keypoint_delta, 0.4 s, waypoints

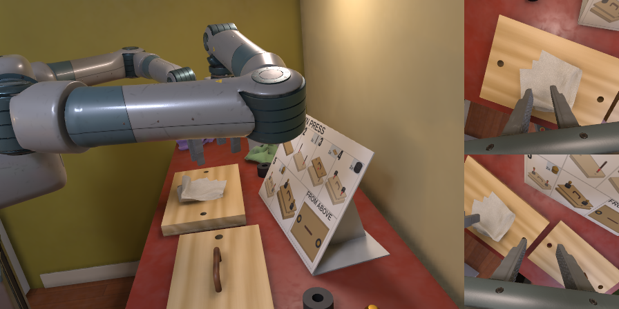R -53 313 883, -8 100 6, 54 9 -84, 58. L -171 424 1085, 1 100 6, 51 5 -86, 35. Base. Camera 565, -5 36 93, 99 14 0

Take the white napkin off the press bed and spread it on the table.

R505474481505507482532494490 L523512524503498490492503482 B500500500
